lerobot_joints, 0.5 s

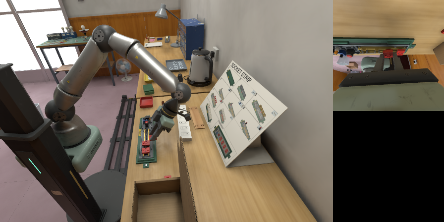R joints 59 40 -42 97 8 83 -34, 6 -422 68, -21 54 -82, -94 -35 1, 25. Torso joints 367. Base. Camera -508 -584 575, 80 15 -58, 14 -99 -6
{"j1.pos": 59.4, "j2.pos": 40.3, "j3.pos": -41.5, "j4.pos": 96.5, "j5.pos": 7.9, "j6.pos": 82.9, "j7.pos": -34.2, "grip.pos": 23, "t1.pos": 367.4, "forward.pos": 0.0, "left.pos": 0.0, "turn_left.pos": 0.0}

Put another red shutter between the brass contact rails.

{"j1.pos": 56.1, "j2.pos": 37.5, "j3.pos": -42.1, "j4.pos": 103.9, "j5.pos": 12.4, "j6.pos": 81.4, "j7.pos": -26.4, "grip.pos": 18, "t1.pos": 367.4, "forward.pos": 0.1, "left.pos": 0.0, "turn_left.pos": 0.0}
